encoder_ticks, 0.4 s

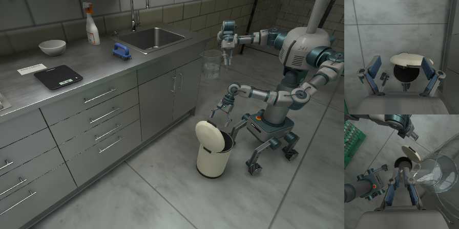R joints 86 35 -49 101 -91 91 -1, 557 -85 947, 17 52 -83, 89 -44 -10, 10. L joints 78 17 -70 65 45 -82 -114, 704 129 686, 34 12 -93, 37 -93 1, 96. Torso joints 197. Base. Camera 1329 808 1441, -33 -70 -63, -92 39 5
3027,2449,1494,3203,1012,3079,2039,10,2940,2236,1254,2784,2559,1114,757,96,197,0,0,2048

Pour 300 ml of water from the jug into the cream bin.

2914,2454,1452,3308,950,3000,2101,0,2941,2237,1254,2783,2558,1115,754,96,197,0,0,2048
